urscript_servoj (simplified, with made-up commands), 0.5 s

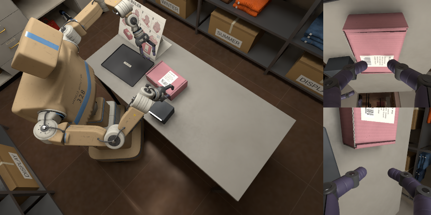R joints 76 8 -48 71 -74 -35 87, 573 -19 173, 50 45 -74, 56 49 67, 32, tips 0 -24 146, 0 24 147. L joints 102 54 -85 107 -70 6 8, 467 248 182, 33 -38 -86, 75 67 -1, 30, tips 0 24 146, 0 -23 147. Torso joints 457. Base. Camera 596 -535 1125, -7 41 -91, 100 -3 -9
right: servoj([1.3178, 0.1438, -0.8392, 1.2460, -1.3001, -0.6161, 1.5172])
right: rq_move(190)
right: set_thumb([0.000, -0.024, 0.146])
right: set_index([0.000, 0.024, 0.147])
left: servoj([1.7722, 0.9383, -1.4786, 1.8590, -1.2303, 0.1052, 0.1420])
left: rq_move(194)
left: set_thumb([0.000, 0.024, 0.146])
left: set_index([0.000, -0.023, 0.147])
set_torso([0.457])
set_base([0.000, 0.000, 0.0000])

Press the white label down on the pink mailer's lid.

right: servoj([1.3208, 0.1438, -0.8393, 1.2415, -1.3021, -0.6165, 1.5166])
right: rq_move(192)
right: set_index([0.000, 0.023, 0.146])
left: servoj([1.7739, 0.9403, -1.4752, 1.8560, -1.2398, 0.1159, 0.1384])
left: set_index([0.000, -0.023, 0.146])
set_base([0.000, 0.000, -0.0003])
